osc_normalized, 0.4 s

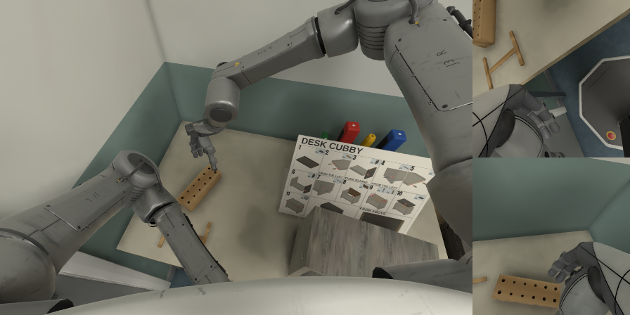R 503 58 1012, -40 -1 -92, 80 49 -35, 81, tips 11 2 134, 25 99 135, 7 99 135, -11 100 132. L 72 115 867, -51 28 -81, -85 -4 53, 26, tips 15 -29 135, 25 -71 136, 7 -72 135, -11 -72 131. Base. Head -5 56. Camera 127 -6 1575, 56 -5 -83, -9 -100 0

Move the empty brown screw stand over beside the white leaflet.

[0.012, 0.174, -0.460, -0.067, -0.234, 0.362, -0.56, 0.000, 0.000, 0.000, 0.000, 0.000, 0.000, 0.000, 0.000, 0.000, 0.000, 0.000, 0.000, 0.000, 0.002, 0.000, 0.000, 0.000, 0.000, 0.50, 0.000, 0.000, 0.000, 0.000, 0.000, 0.000, 0.000, 0.000, 0.000, 0.000, 0.000, 0.000, 0.000, 0.000, 0.000, 0.000, 0.000]
